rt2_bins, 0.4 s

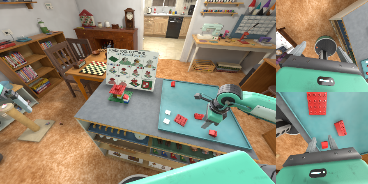R 329 -427 73, 1 0 -100, 74 -67 0, 43. L 416 378 265, -1 0 -100, 39 -92 0, 110. Base. Camera 134 -19 559, 71 -16 -68, -22 -98 0

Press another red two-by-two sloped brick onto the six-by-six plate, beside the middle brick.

0 99 95 122 128 129 119 156 128 128 128 128 128 128 0 128 128 128
